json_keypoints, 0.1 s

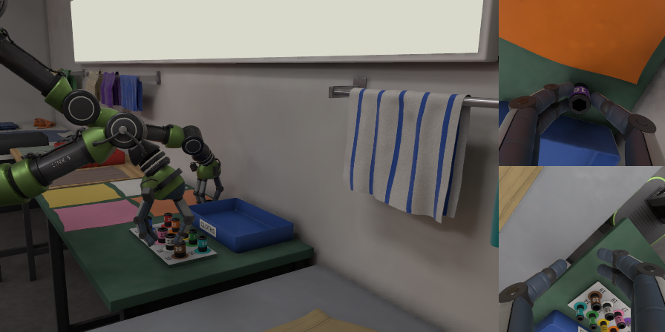R 388 -372 133, 0 0 -100, -77 64 0, 38, tips 0 -28 145, 12 27 146, -12 27 146. L 744 108 30, 0 -1 -100, 97 23 0, 20, tips 0 19 145, 12 -18 147, -12 -18 147. Base. Camera 41 -1241 487, 53 82 -21, 84 -54 0
{"right": {"points": [387.8, -371.2, 253.0, 409.8, -390.2, 133.1, 365.5, -352.9, 133.0], "thumb": [0.0, -28.0, 144.9], "index": [11.5, 27.3, 146.5], "middle": [-11.5, 26.9, 146.1]}, "left": {"points": [744.1, 109.1, 149.8, 763.6, 113.0, 29.8, 724.9, 103.9, 29.8], "thumb": [0.0, 18.7, 145.4], "index": [11.5, -18.3, 146.8], "middle": [-11.5, -18.0, 147.3]}, "base": [0.0, 0.0, 0.000]}

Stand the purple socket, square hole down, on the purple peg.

{"right": {"points": [388.1, -371.3, 252.8, 410.3, -390.6, 132.9, 365.5, -352.9, 132.8], "thumb": [0.0, -27.7, 144.8], "index": [11.5, 27.9, 146.4], "middle": [-11.5, 27.4, 146.0]}, "left": {"points": [743.9, 109.3, 149.8, 755.5, 111.3, 29.8, 732.6, 105.9, 29.8], "thumb": [0.0, 14.6, 144.7], "index": [11.5, -14.7, 146.0], "middle": [-11.5, -12.6, 145.8]}, "base": [0.1, 0.0, 0.000]}
